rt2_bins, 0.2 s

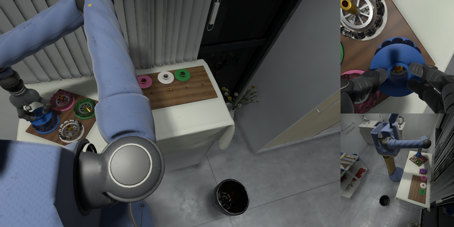R 547 250 1015, -1 3 -100, -38 93 3, 34, tips 0 -28 177, 15 29 178, -15 28 178. Base. Camera -48 -267 1908, 50 -14 -86, -16 -99 7

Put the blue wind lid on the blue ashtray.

0 129 129 110 128 128 128 224 128 128 128 128 128 128 128 128 128 128 128 128
